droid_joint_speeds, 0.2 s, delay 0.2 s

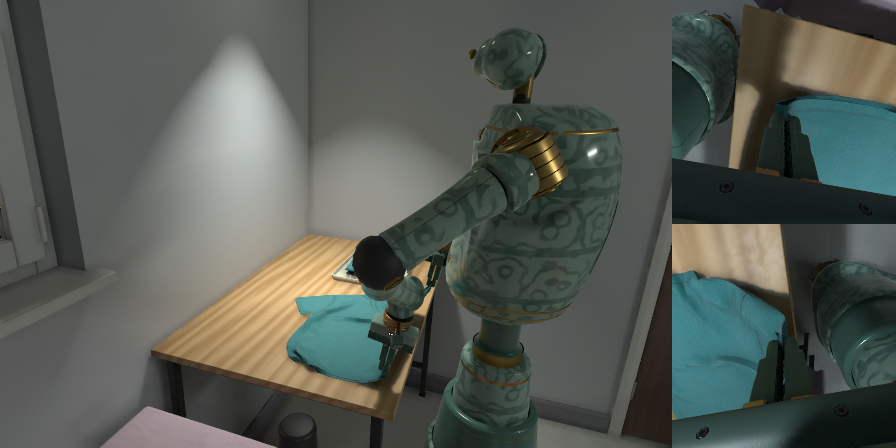R joints -36 0 -7 137 138 110 59, 187 -215 138, 17 -2 -99, -99 0 -17, 4. L joints 61 31 -124 110 49 -71 31, 274 142 60, 18 -2 -98, 98 -10 18, 3. Torso joints 486. Base. Camera 165 1044 704, 25 -92 -30, -96 -26 2

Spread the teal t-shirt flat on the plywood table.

[-0.20, 0.07, -0.04, -0.07, 0.16, -0.37, -0.05, 0.94, -0.03, -0.01, 0.00, -0.02, -0.03, 0.00, 0.02, 1.00, 0.000, 0.000, 0.000, 0.00]
